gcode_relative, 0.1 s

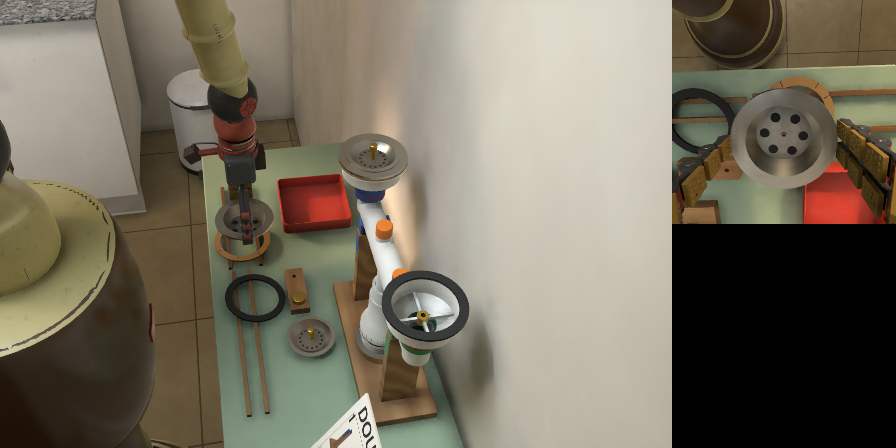R 370 258 96, 0 0 -100, -1 100 0, 112. Camera 351 -675 1011, 15 69 -71, 98 -19 2

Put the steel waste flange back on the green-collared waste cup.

G91 G1 X7.0 Y-16.0 Z15.3 A0.0 B0.0 C0.0 S107.2
